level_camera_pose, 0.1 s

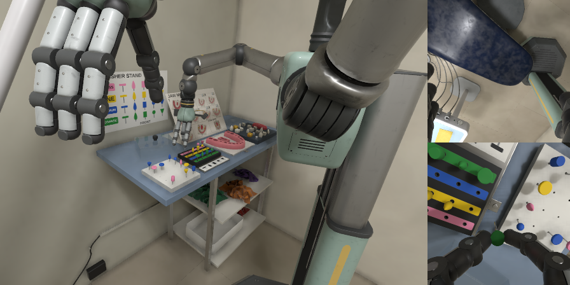R -102 389 949, -1 99 -11, -18 -11 -98, 10, tips 0 -16 145, 23 84 142, 0 12 147, -23 90 139. L -96 63 248, 0 100 0, 25 0 97, 126, tips 0 76 145, 23 -74 147, 0 -74 147, -23 -74 147. Base. Camera 520, 3 39 92, 100 -7 0
R475597487499599489482489402010t500500500i500500500m500500500r500500500 L476516312500600500525500597126t500500500i500500500m500500500r500500500 B500500500

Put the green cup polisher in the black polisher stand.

R486597494499599490482490402000t500505498i500498501m500492497r500496502
